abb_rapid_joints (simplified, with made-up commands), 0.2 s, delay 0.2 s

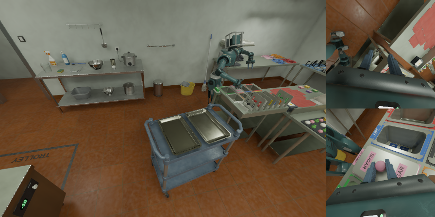R joints 55 82 -81 111 -51 52 -84, 350 -248 951, 1 74 -67, 100 -4 -3, 27. L joints 58 85 -51 138 79 -80 -48, 367 296 1074, 36 -7 -93, 91 -18 37, 42. Torso joints 468. Base. Camera 489 -2187 1882, -46 61 -64, 79 62 3
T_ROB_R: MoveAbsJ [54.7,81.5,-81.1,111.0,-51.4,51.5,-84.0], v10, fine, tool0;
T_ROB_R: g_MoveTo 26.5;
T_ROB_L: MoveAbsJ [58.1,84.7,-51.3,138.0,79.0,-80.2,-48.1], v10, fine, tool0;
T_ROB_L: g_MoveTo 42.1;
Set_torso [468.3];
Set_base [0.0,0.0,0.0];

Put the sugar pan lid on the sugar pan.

T_ROB_R: MoveAbsJ [54.2,81.3,-81.3,110.6,-51.3,51.1,-84.7], v10, fine, tool0;
T_ROB_R: g_MoveTo 46.5;
Set_base [0.1,0.1,0.0];
